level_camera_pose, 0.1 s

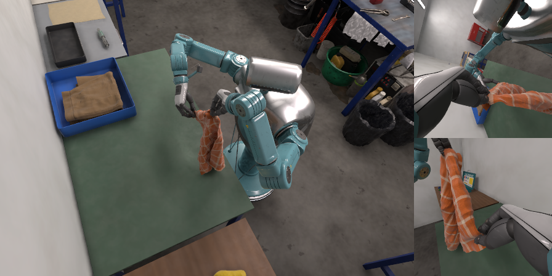R 15 914 695, 54 78 -32, -47 -4 -88, 0, tips 15 36 125, 21 49 125, 5 47 125. L 89 742 576, -38 93 0, 17 7 -98, 0, tips 15 -44 124, 23 -52 126, 6 -45 123. Base. Camera 1977, 7 84 53, 100 -8 0
R504729424554578468453496412000t500500500i500500500m500500500 L522686394462593500517507402000t500500500i500500500m500500500 B500500500

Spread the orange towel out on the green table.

R502724428542584467446494416000t504534483i497478488m500489494 L523686394463593498522507403000t505468483i496524487m499507496
